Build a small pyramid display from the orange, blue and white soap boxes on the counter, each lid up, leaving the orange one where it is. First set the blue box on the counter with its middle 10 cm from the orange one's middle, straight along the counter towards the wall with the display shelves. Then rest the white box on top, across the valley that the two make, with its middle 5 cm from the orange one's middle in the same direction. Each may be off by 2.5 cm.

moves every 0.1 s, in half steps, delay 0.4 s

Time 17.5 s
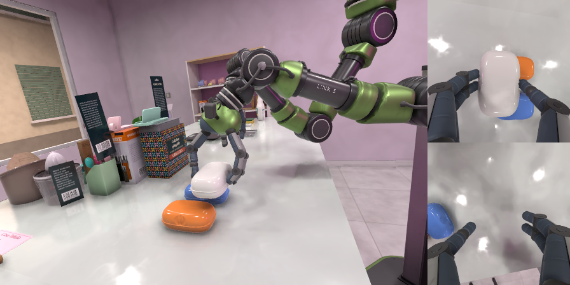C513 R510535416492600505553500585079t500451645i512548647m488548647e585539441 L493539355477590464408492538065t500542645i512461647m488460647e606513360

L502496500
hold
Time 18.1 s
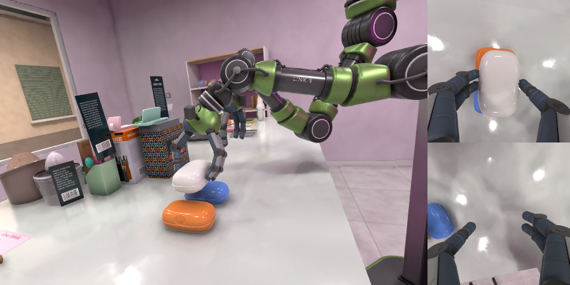C513 R510535416492600505553500585079t500451645i512548647m488548647e585539441 L484539362476590464408491539065t500542645i512461647m488460647e600500364

L504528498
L504530498
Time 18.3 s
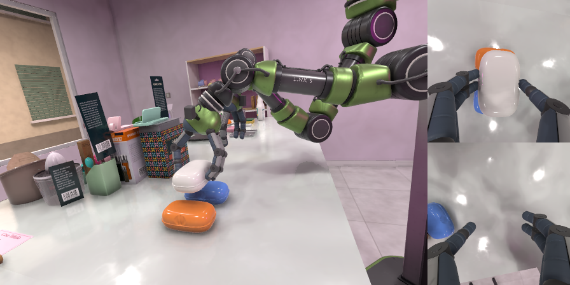C513 R510535416492600505553500585079t500451645i512548647m488548647e585539441 L484539362475590464408491539065t500542645i512461647m488460647e600500364

L504526498
L504522500
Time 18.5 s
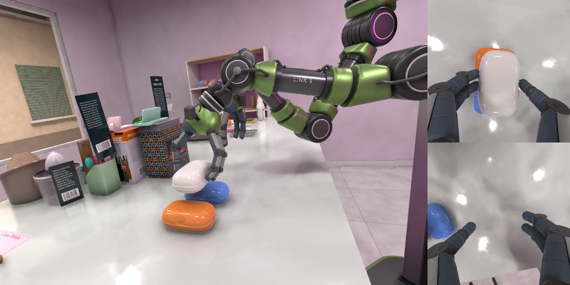C513 R510535416492600505553500585079t500451645i512548647m488548647e585539441 L484539362475590464408491539065t500542645i512461647m488460647e600500364

L504512500
hold
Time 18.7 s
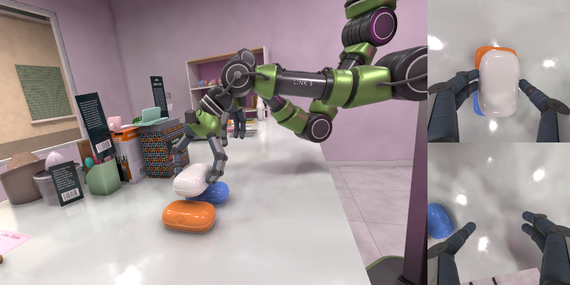C513 R510535416492600505553500585079t500451645i512548647m488548647e585539441 L484542362475590464408491539065t500542645i512461647m488460647e600501364

hold
hold
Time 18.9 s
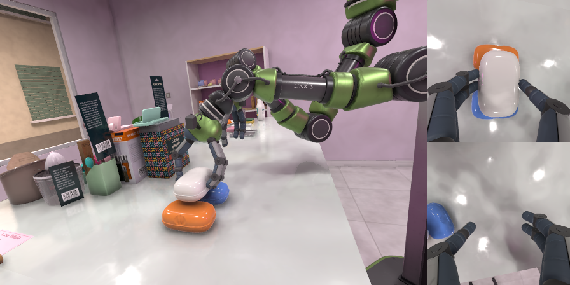C513 R510535416492600505553500585079t500451645i512548647m488548647e585539441 L484545362476590464408491539065t500542645i512461647m488460647e600501363

hold
hold
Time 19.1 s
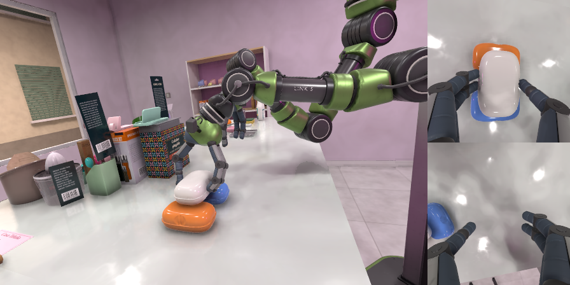C513 R510535416492600505553500585079t500451645i512548647m488548647e585539441 L484546362476590464408491539065t500542645i512461647m488460647e600501364

L506498497
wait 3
Lt500491499i500507499m500508499
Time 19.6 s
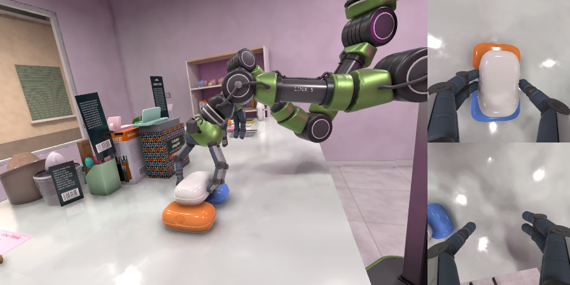C513 R510535416492600505553500585079t500451645i512548647m488548647e585539441 L484546362475590464408491539065t500542645i512461647m488460647e600501364

L504496498t500497500i500502500m500503500
Lt500501500i500499500m500499500
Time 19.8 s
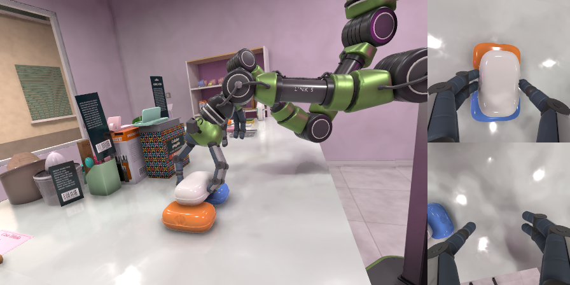C513 R510535416492600505553500585079t500451645i512548647m488548647e585539441 L485546362475590464408491539065t500542645i512461647m488460647e601502363

L504494500t500502500i500498500m500498500
L504494500t500503500i500497500m500496500
L504488500t500504500i500496500m500496500
L506472499t500512500i500487500m500488500
L506450497t500519500i500480500m500481500
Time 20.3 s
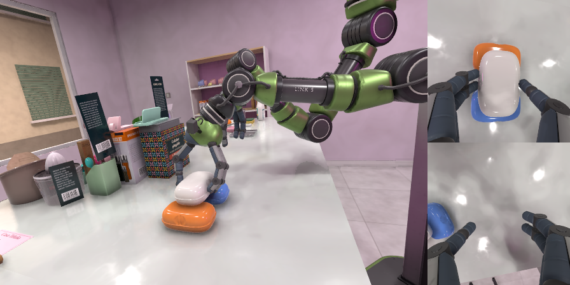C513 R510535416492600505553500585079t500451645i512548647m488548647e585539441 L485546361476590464408491539068t500544645i512460647m488459647e601502363

L515422490500498500500t500524500i500474500m500475500
L526404477500494500500t500520500i500479500m500479500
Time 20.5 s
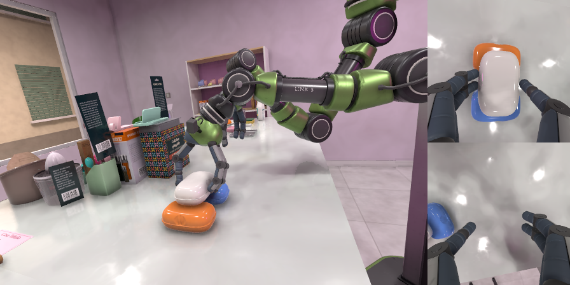C513 R510535416492600505553500585079t500451645i512548647m488548647e585539441 L485546361475590464408491539071t500545645i512458647m488457647e601502363

L551416454500490500500i500486499m500486499
L575442432500488500500
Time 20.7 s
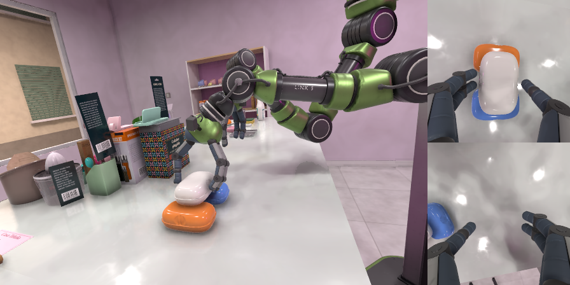C513 R510535416492600505553500585079t500451645i512548647m488548647e585539441 L485544361475590464408491539082t500551646i512452647m488452647e601502363

L593470413500486500500
L600484405500484500500
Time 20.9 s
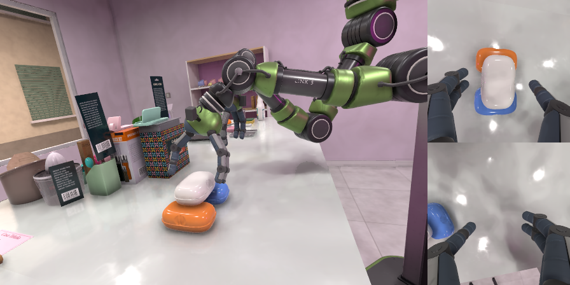C513 R510535416492600505553500585079t500451645i512548647m488548647e585539441 L485538361476590464408491539114t500567646i512436647m488436647e601502363

L599492407500484500500
L593496413500486500500
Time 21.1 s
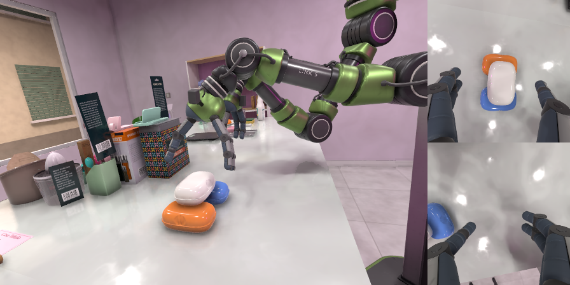C513 R510535416492600505553500585079t500451645i512548647m488548647e585539441 L489530357476590463407490536126t500574646i512427647m488427647e601503362

L579496429500490498500
L562498443500492498500
